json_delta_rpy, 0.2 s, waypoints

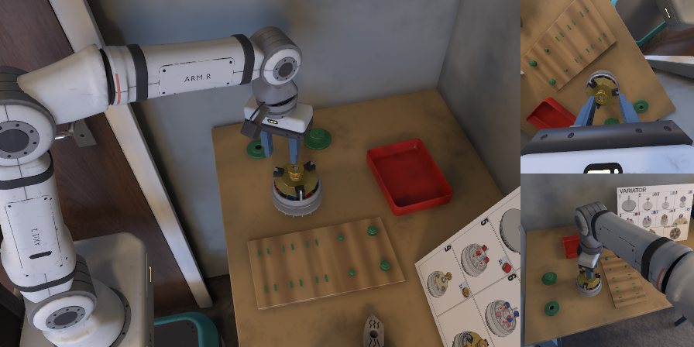R 509 149 177, 0 0 -100, -84 55 0, 42. Camera 435 -421 829, 3 63 -78, 98 -16 -9

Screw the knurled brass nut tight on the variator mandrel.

{"arm": {"position": {"x": -1.0, "y": 0.1, "z": 1.5}, "rotation": {"roll": -0.1, "pitch": 0.2, "yaw": 0.1}}}
